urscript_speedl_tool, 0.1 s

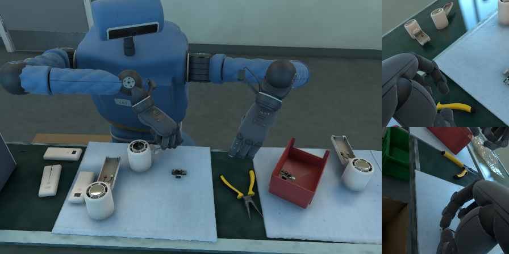R -57 644 654, 4 99 -11, 83 -9 -55, 0, tips 17 37 108, 25 54 110, 6 45 63, -13 42 57. L 132 562 564, -22 97 8, 34 0 94, 9, tips 17 -28 108, 26 -64 109, 6 -43 75, -13 -41 67. Camera 1418, 1 65 76, 100 -2 0

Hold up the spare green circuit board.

speedl(in_tool([0.000, 0.000, 0.000, 0.00, 0.00, 0.00]), a=5) # right
rq_move(255) # right
set_thumb([0.000, 0.000, 0.000]) # right
set_index([0.000, 0.000, 0.000]) # right
set_middle([0.000, 0.000, 0.000]) # right
set_ring([0.000, 0.000, 0.000]) # right
speedl(in_tool([0.114, -0.025, 0.082, 0.13, 0.30, -0.59]), a=5) # left
rq_move(231) # left
set_thumb([0.000, 0.000, 0.000]) # left
set_index([0.000, 0.000, 0.000]) # left
set_middle([0.000, 0.000, 0.000]) # left
set_ring([0.000, 0.000, 0.000]) # left
